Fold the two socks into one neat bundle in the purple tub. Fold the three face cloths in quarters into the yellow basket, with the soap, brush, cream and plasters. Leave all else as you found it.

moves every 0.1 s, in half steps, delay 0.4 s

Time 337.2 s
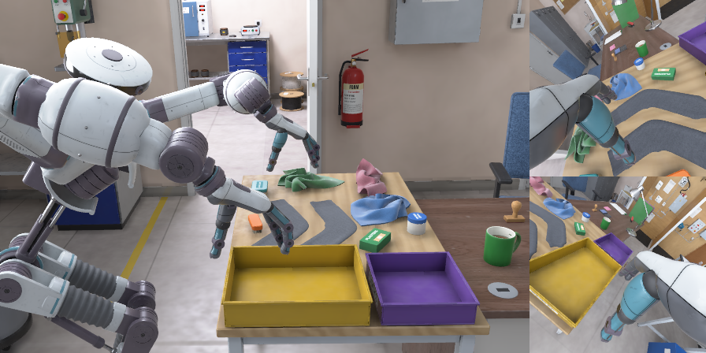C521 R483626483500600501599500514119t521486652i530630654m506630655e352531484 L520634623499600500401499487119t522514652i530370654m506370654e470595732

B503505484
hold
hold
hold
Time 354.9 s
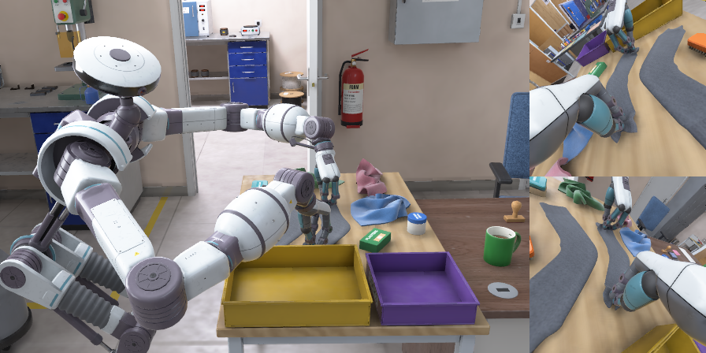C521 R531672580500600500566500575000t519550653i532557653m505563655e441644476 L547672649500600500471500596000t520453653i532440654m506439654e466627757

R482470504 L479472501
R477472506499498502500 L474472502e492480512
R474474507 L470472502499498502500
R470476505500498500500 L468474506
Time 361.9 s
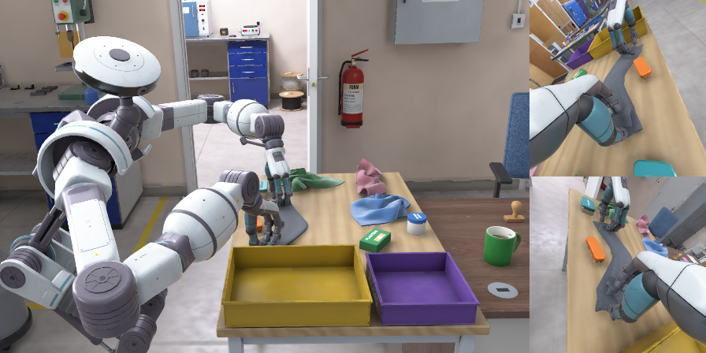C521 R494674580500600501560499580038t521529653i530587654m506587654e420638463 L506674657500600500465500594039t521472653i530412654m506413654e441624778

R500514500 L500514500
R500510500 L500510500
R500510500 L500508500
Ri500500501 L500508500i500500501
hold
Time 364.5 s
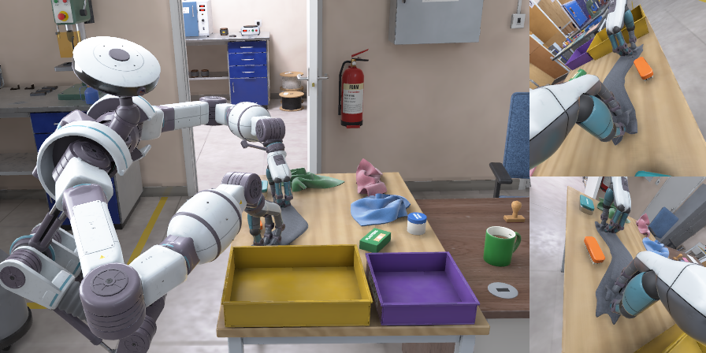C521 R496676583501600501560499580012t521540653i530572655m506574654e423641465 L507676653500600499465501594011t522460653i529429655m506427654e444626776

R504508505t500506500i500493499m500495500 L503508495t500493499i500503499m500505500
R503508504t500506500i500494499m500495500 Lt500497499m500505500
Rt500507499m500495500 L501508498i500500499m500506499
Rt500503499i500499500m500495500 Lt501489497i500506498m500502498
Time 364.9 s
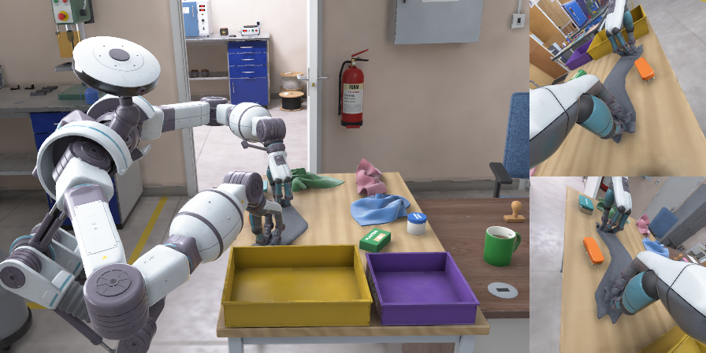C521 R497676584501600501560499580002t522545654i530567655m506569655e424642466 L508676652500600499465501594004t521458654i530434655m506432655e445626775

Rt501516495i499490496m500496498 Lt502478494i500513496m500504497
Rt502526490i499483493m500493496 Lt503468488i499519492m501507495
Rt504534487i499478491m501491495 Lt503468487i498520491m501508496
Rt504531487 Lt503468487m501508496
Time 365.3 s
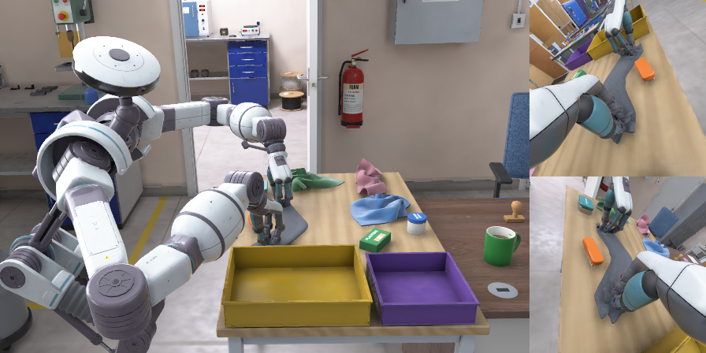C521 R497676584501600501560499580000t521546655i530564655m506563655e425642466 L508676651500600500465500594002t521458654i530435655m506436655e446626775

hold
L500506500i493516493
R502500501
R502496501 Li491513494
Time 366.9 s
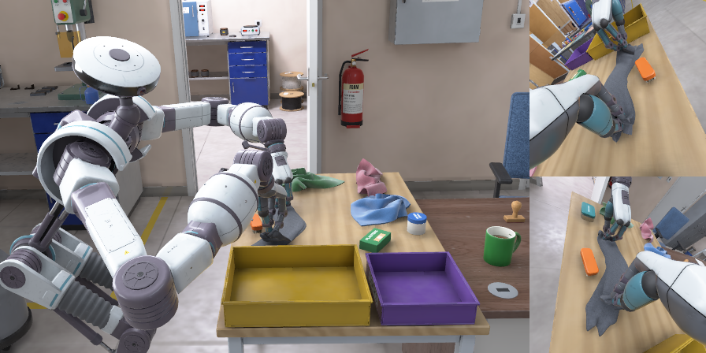C521 R501664590496600493553508584000t520550653i528560654m506563655e440641474 L508676652500600500465500594000t519454653i532439654m506436654e446626775

R510492516494494504500
hold
R503498504
hold
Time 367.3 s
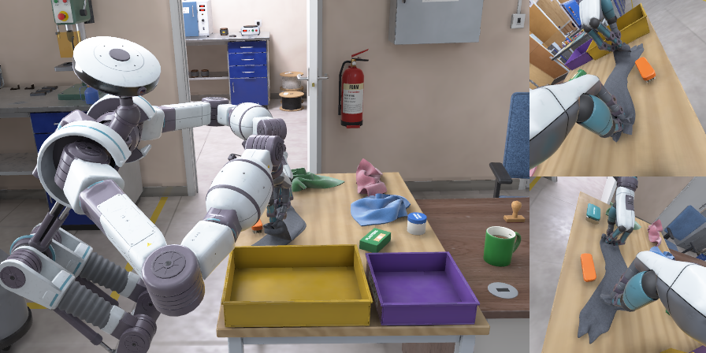C521 R504660595492599485546517587000t520550653i528560654m506563655e451640482 L508676652500600500465500594000t519454653i532439654m506436654e446626775

hold
hold
R503502508500498500500
R503502515500496500500
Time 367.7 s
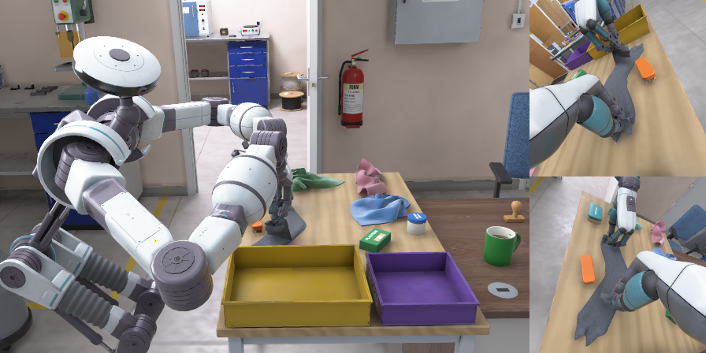C521 R504660596492598484545518588000t520550653i528560654m506563655e454640484 L508676652500600500465500594000t519454653i532439654m506436654e446626775

R508504524497492501500
R510504530497490501500
R511508535496488503500e533498532
R510510537496486503500
R511512535496486500500
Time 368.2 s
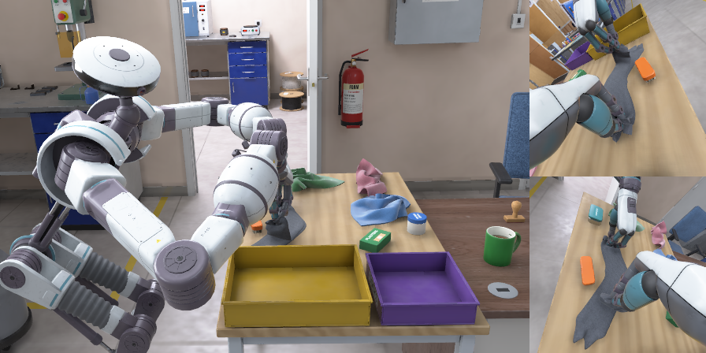C521 R505660599492598483541519589000t520550653i528560654m506563655e456640487 L508676652500600500465500594000t519454653i532439654m506436654e446626775

R511516535496486500500
R512518533497488501500
R511522532497490501500
R510526530497490501500
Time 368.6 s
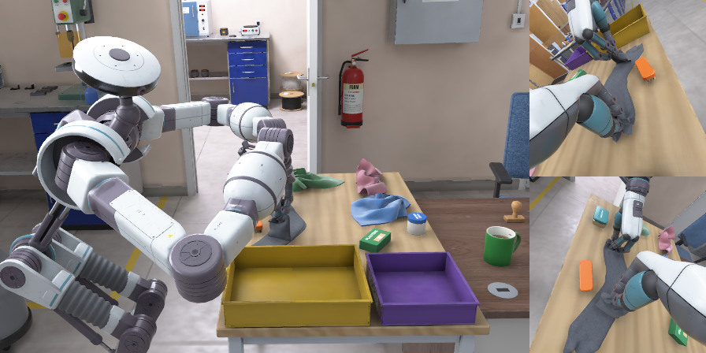C521 R507662606493598479533522592000t520550653i528560654m506563655e463641494 L508676652500600500465500594000t519454653i532439654m506436654e446626775

R509530527497490501500
R509530522498490499500
R509528518498492499500
R506524514498494499500
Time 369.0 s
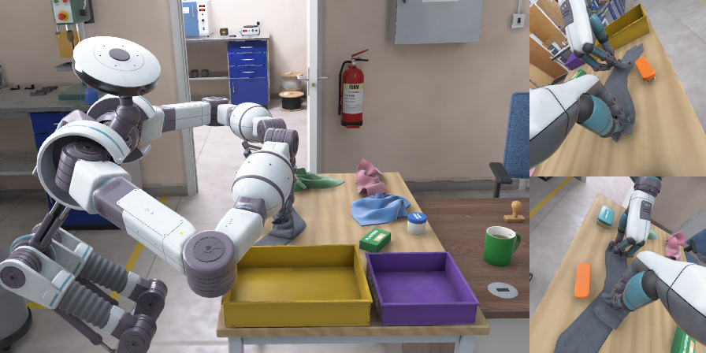C521 R509667613493597477525524594000t520550653i528560654m506563655e468643500 L508676652500600500465500594000t519454653i532439654m506436654e446626775

R504518511500496500500
R502510505
R502504501500498500500
hold
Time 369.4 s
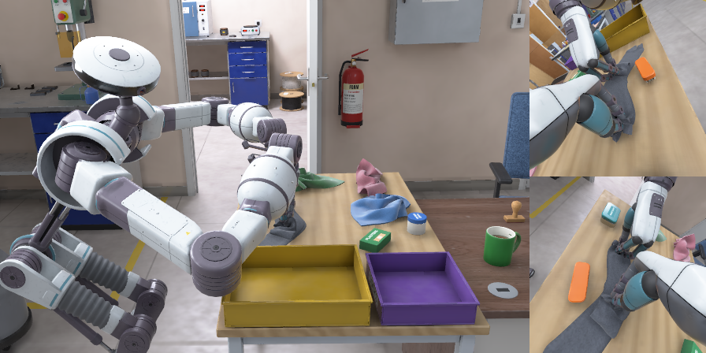C521 R511672616495597475521525594000t520550653i528560654m506563655e470645505 L508676652500600500465500594000t519454653i532439654m506436654e446626775

hold
hold
R501500503t505526489i500485493m500494495
R500500504t503509495i501500498m500504498
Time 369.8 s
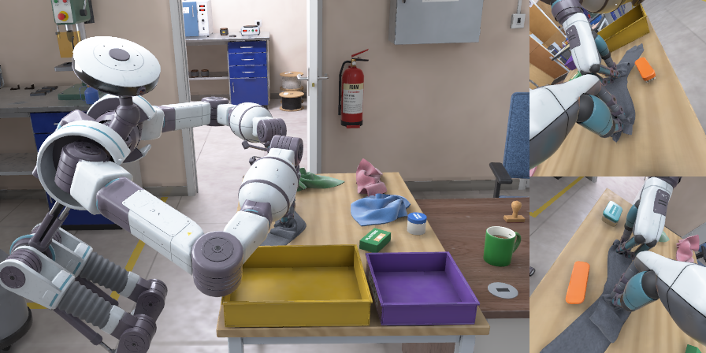C521 R511673616495597475519526595000t520550653i528560654m506563655e470646505 L508676652500600500465500594000t519454653i532439654m506436654e446626775

R502500505t502490499i501514501m500512500
R502500505t503484500i502518501m500518500
R502502505t502480502i501515501m500517501
R502502505t500489501i501512500m500510501
R502502505
R502500505
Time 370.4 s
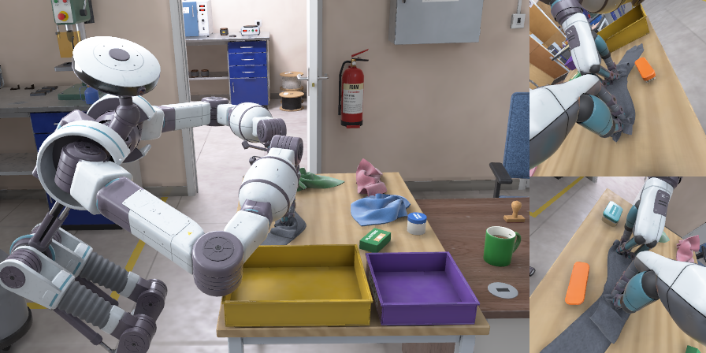C521 R511673617495597475519526595009t521543652i529572655m506574654e471646506 L508676652500600500465500594000t519454653i532439654m506436654e446626775

R500494504m500499500
R501488503
R500482500
R500482500
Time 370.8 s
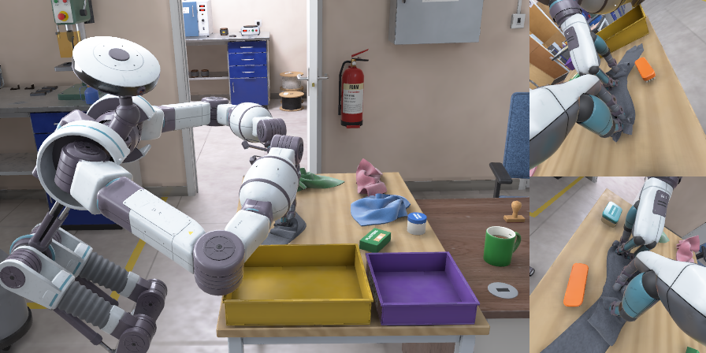C521 R511673618495597475519526595030t521533653i530583655m506584655e471646507 L508676652500600500465500594000t519454653i532439654m506436654e446626775

R500488500
hold
hold
hold
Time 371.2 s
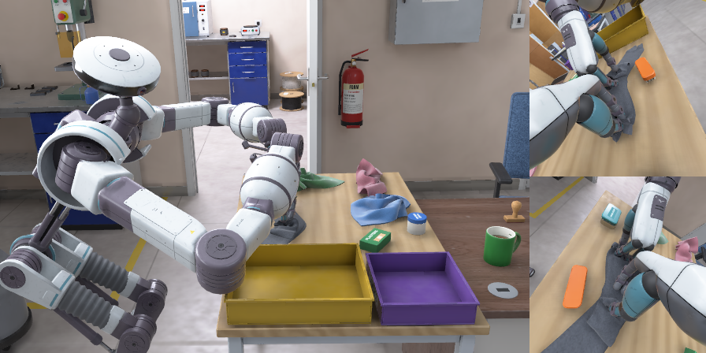C521 R511670618495597475519525595030t521532653i530583655m506583655e472645507 L508676652500600500465500594000t519454653i532439654m506436654e446626775

R501500498
R497496492502504501500
R493490483504506500500
R488484471507510499500e475492460
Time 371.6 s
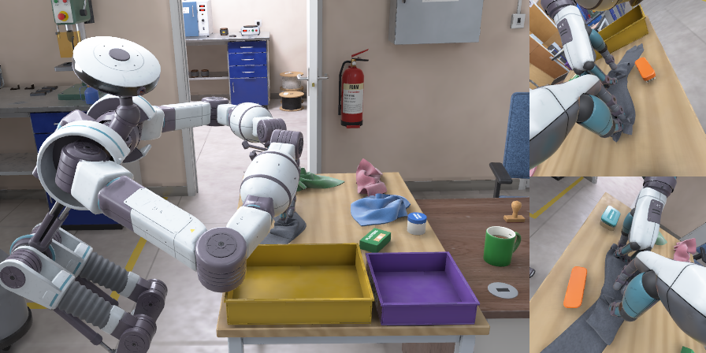C521 R511669618495597475519525595030t521532653i530583655m506583655e472645507 L508676652500600500465500594000t519454653i532439654m506436654e446626775

R485482463508512497500
R482480455511516496500
R481482450513518496500
R480486447513518496500
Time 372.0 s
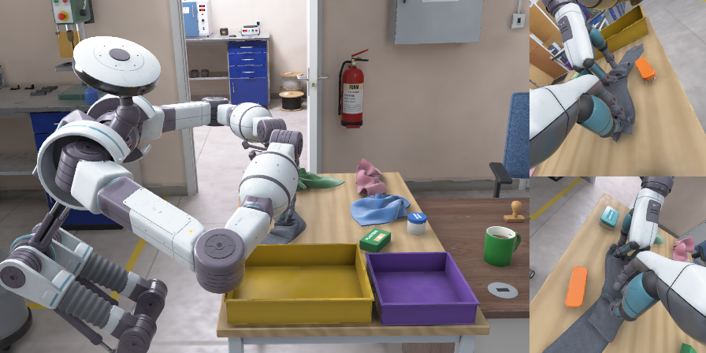C521 R510667615494597478523523595030t521532653i530584655m506583655e469644503 L508676652500600500465500594000t519454653i532439654m506436654e446626775

R478492446513518497500
R479498449510518498500
R479502449508516497500
R477506448506514496500
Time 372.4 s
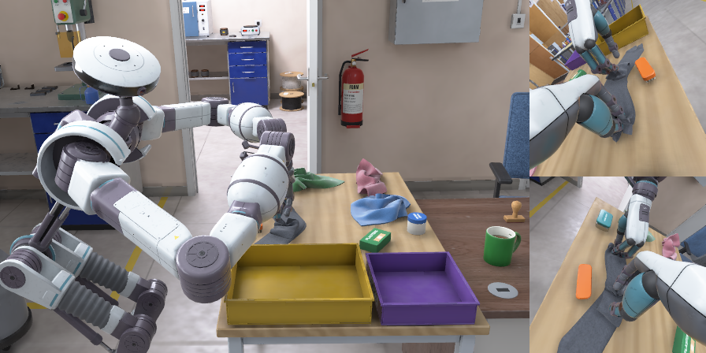C521 R506663606496599487535514593030t521532653i530583655m506583655e459644491 L508676652500600500465500594000t519454653i532439654m506436654e446626775

R477510448506516496500
R477512448505516498500
R477516448505514498500
R479518453505514498500
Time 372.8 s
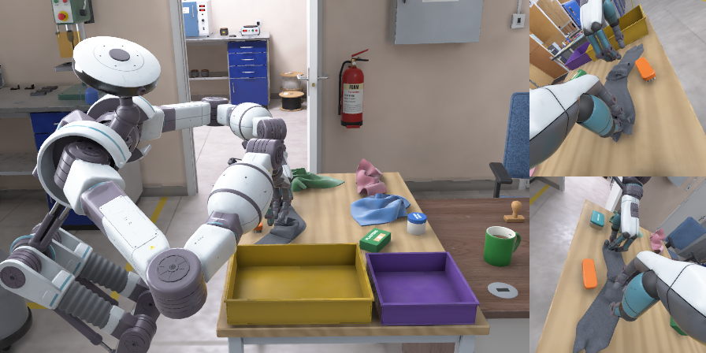C521 R502663597497600493544508589030t521532653i530584655m506583655e445643479 L508676652500600500465500594000t519454653i532439654m506436654e446626775

R481520459505512498500e433480459
R485518468504510497500
R490514475
R495508488503504499500
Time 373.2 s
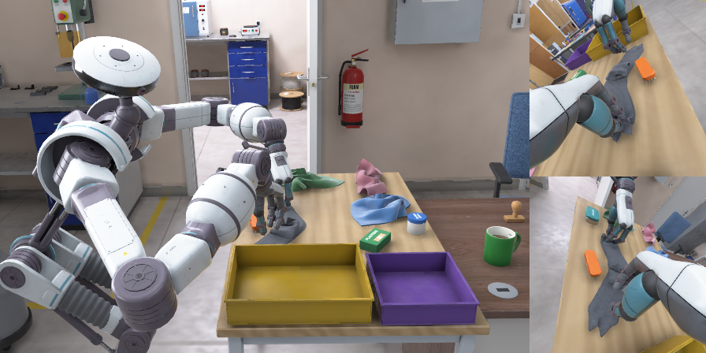C521 R497666587498600498554503584030t521532653i530583655m506583655e430641469 L508676652500600500465500594000t519454653i532439654m506436654e446626775

hold
R502502501500500500500
R502500501
hold
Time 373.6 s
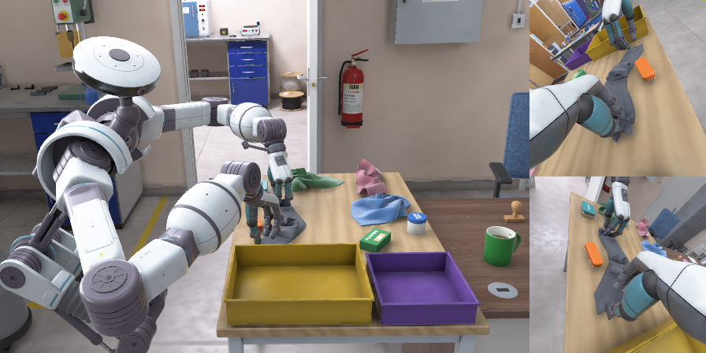C521 R494669580500600500559500581030t521532653i530583655m506583655e422638464 L508676652500600500465500594000t519454653i532439654m506436654e446626775

hold
Re500482496
Re501468494
Re498460490
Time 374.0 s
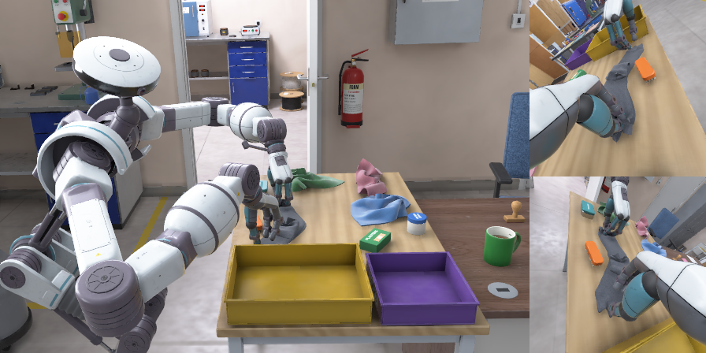C521 R494669581500600500559500581030t521532653i530583655m506583655e422638464 L508676652500600500465500594000t519454653i532439654m506436654e446626775

Re499464493
Re499462493
Re499464493
Re500464496
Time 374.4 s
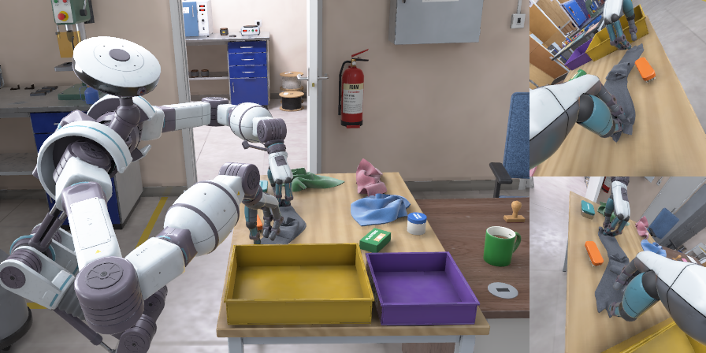C521 R494669581500600500559500581030t521532653i530583655m506583655e422633463 L508676652500600500465500594000t519454653i532439654m506436654e446626775

Re498468495
Re498468495
Re501470498
Re501468498
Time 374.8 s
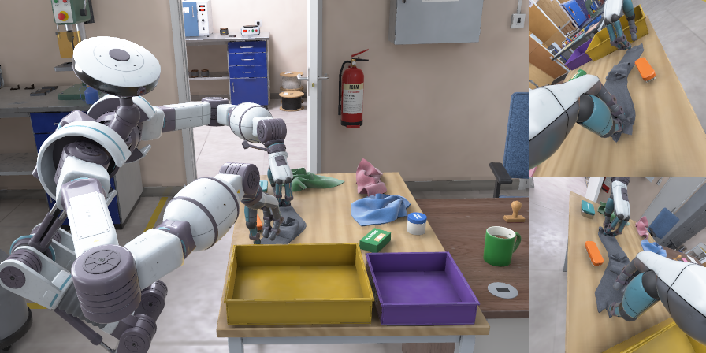C521 R494669581500600500559500581030t521532653i530583655m506583655e422626461 L508676652500600500465500594000t519454653i532439654m506436654e446626775

Re499470497
Re499470497
Re499470497
Re499470497
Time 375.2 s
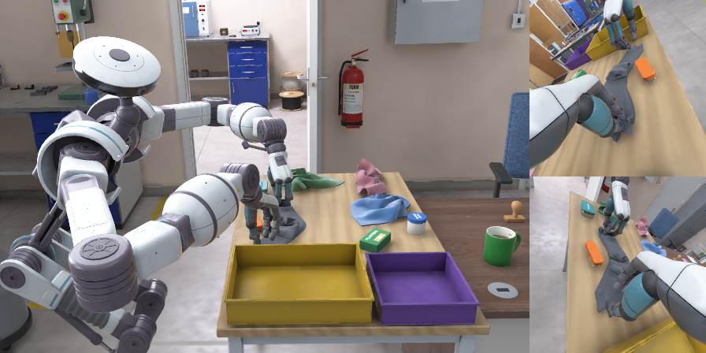C521 R494669581500600500559500581030t521532653i530584655m506583655e422620461 L508676652500600500465500594000t519454653i532439654m506436654e446626775

Re502470501
Re502470501
R502500501e499470497
Re502470501
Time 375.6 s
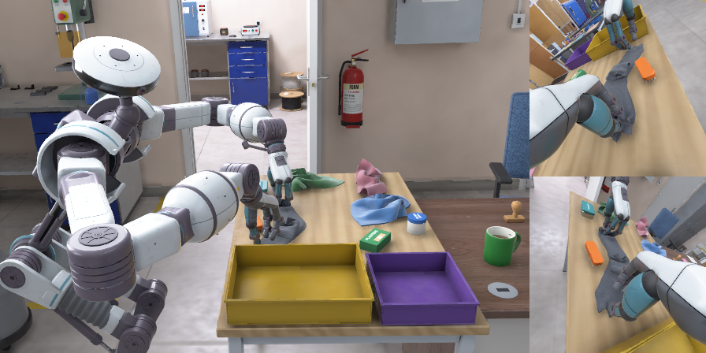C521 R494669580500600500559500581030t521532653i530583655m506583655e422614460 L508676652500600500465500594000t519454653i532439654m506436654e446626775

Re502470501
Re500470500
Re500470500
Re498466504
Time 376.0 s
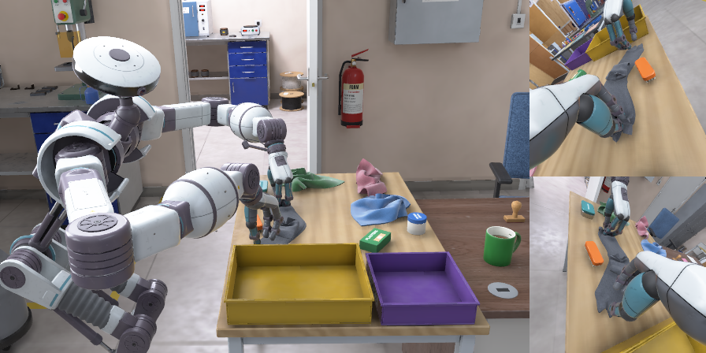C521 R494669580500600500559500581030t521532653i530583655m506583655e422607460 L508676652500600500465500594000t519454653i532439654m506436654e446626775

Re501468503 Le500504500
hold
Re503484504
hold
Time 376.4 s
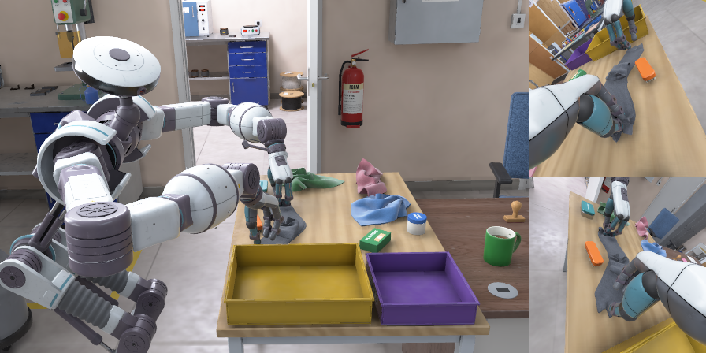C521 R494669580500600500559500581030t521532653i530583655m506583655e422602461 L508676652500600500465500594000t519454653i532439654m506436654e446626775

hold
hold
hold
R502502501t500502500i500498500m500498500
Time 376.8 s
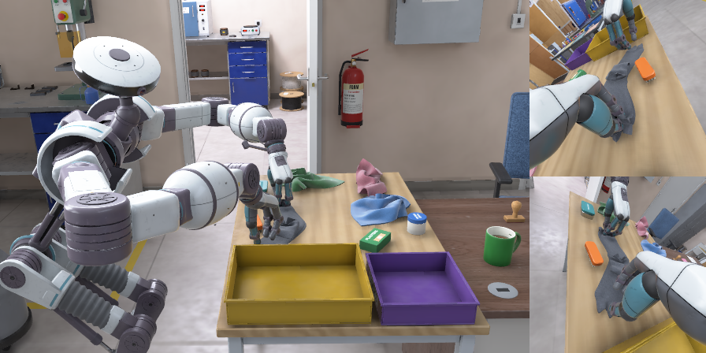C521 R494669580500600500559500581030t521532653i530583655m506583655e423598461 L508676652500600500465500594000t519454653i532439654m506436654e446626775

R501506503t500501500i500499500m500499500
R501510503t501507499i500496499m500498499
R501514503t500501500i500499500m500498500
R503516504t500501500i500499500m500499500
R503516504t500506498i500496499m500497499
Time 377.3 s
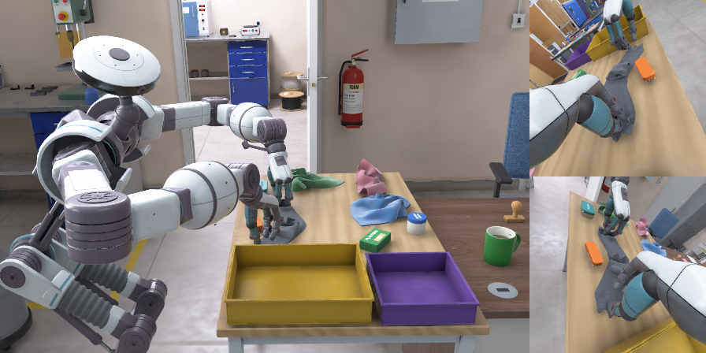C521 R494670581500600500559500581028t521533653i530582655m506582655e423598461 L508676652500600500465500594000t519454653i532439654m506436654e446626775

R503516504501500498500t500499500i500499500m500499500
R503514504t500501500i500499500m500499500
R501512503t500504500i500497500m500498500
R501508503t501511497i500493498m500496498
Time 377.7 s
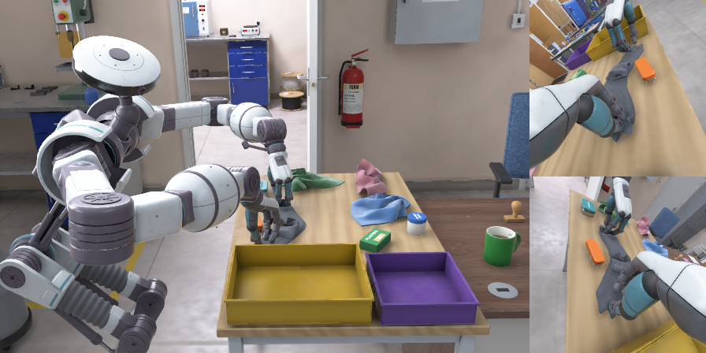C521 R495673581499600500559500581023t522537653i530580654m506580654e424599462 L508676652500600500465500594000t519454653i532439654m506436654e446626775

R501504503t500498500i500501500m500501500
Rt499494502i500504501
hold
Rt500497501
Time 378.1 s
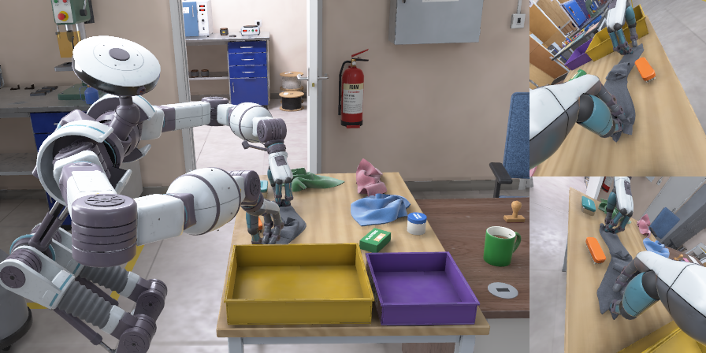C521 R495675582500600500559500581014t522542652i530576654m506577654e425600462 L508676652500600500465500594000t519454653i532439654m506436654e446626775

hold
R500502500
R500504500
R500506500
R503506499
R503508499
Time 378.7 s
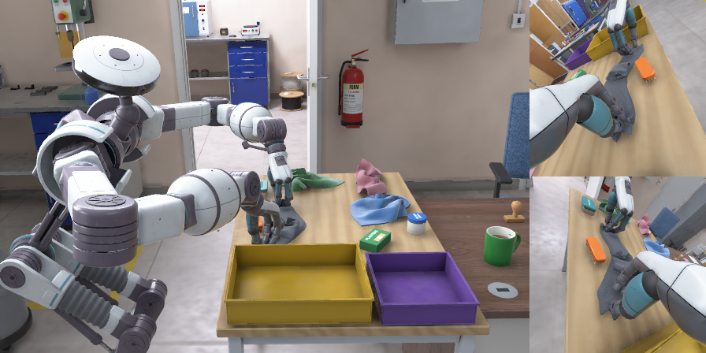C521 R495675582500600500559500581023t521536653i530580655m506580654e425600462 L508676652500600500465500594000t519454653i532439654m506436654e446626775

R500508500
R500508500
hold
hold
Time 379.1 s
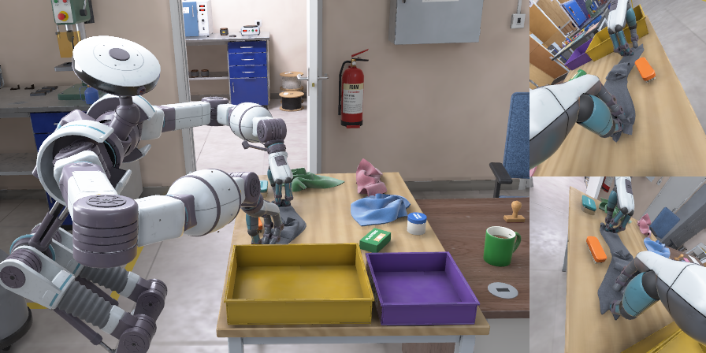C521 R495676582500600500559500581023t521536653i530580654m506580654e425601462 L508676652500600500465500594000t519454653i532439654m506436654e446626775

hold
Rt500504500i500497500m500497500
R501508503t500505500i500496500m500496500
R503506504i500496500m500496500
R504506505t500505500i500495500m500496500
R504508505t500504500i500496500m500496500
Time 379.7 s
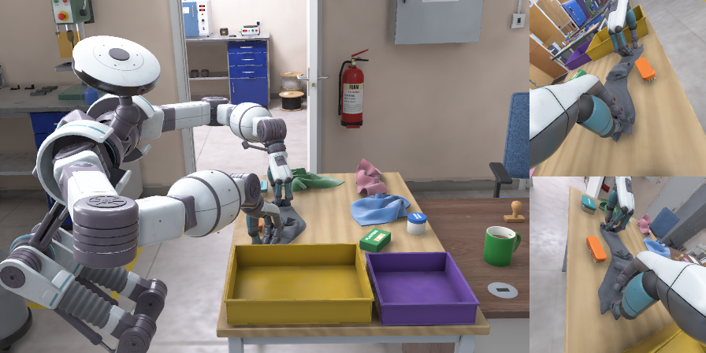C521 R495676582500600501559499580020t521537653i529579654m506578654e425601462 L508676652500600500465500594000t519454653i532439654m506436654e446626775

R504506505t500504500i500496500m500496500
R503506504t500505500i500495500m500496500
R503508504t500505500m500496500
R503508504t500505500i500495500m500496500
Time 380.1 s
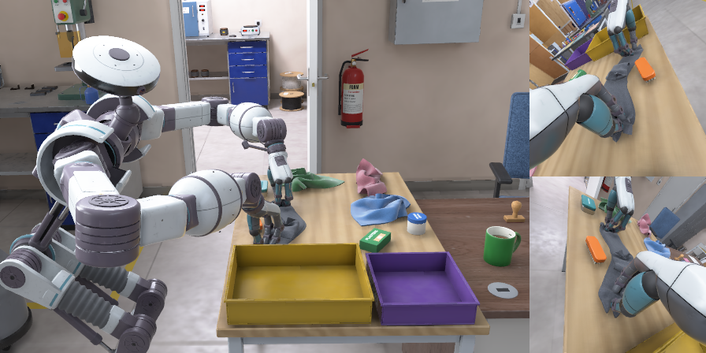C521 R496676583500600500559499581011t521542653i529573654m506574654e427600463 L508676652500600500465500594000t519454653i532439654m506436654e446626775

R504506505t500505500i500495500m500496500
Rt500505500i500495500m500496500
R505508503t500506500i500495500m500496500
R504508502t500502499i500495499m500495500
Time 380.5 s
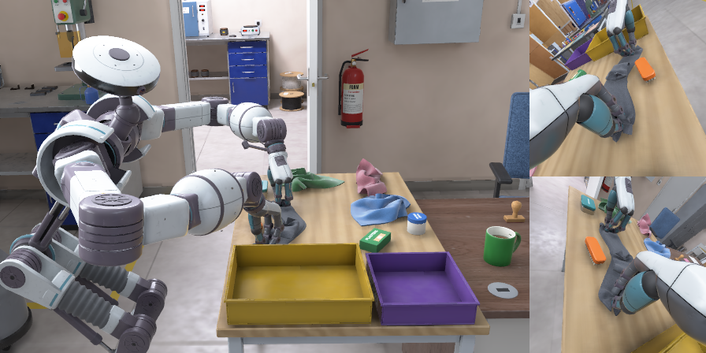C521 R496676584500600500559499581000t521547654i529568655m506568654e428600463 L508676652500600500465500594000t519454653i532439654m506436654e446626775

Rm500495500
R502506501t501510497i500495498m500498499
Rt502521493i500489496m500496497
Rt504531489i499483493m501494496
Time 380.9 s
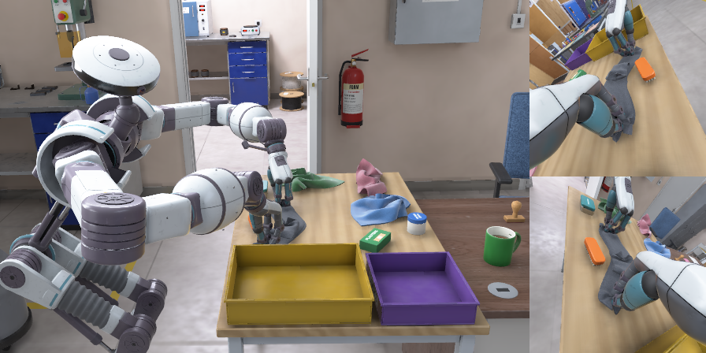C521 R497676585500600500559500581000t521547654i529563655m506564655e429600464 L508676652500600500465500594000t519454653i532439654m506436654e446626775

R501506498t504531487i499481491m501493495
Rt505529488
Rm500495497
Ri501480491
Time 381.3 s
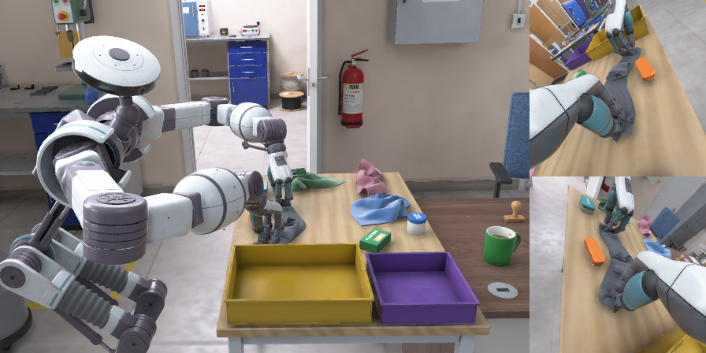C521 R497676585500600500559500581000t520552653i530563655m506562653e429600464 L508676652500600500465500594000t519454653i532439654m506436654e446626775

R502500501
R502498501
R503494499
R503486499
R504476502
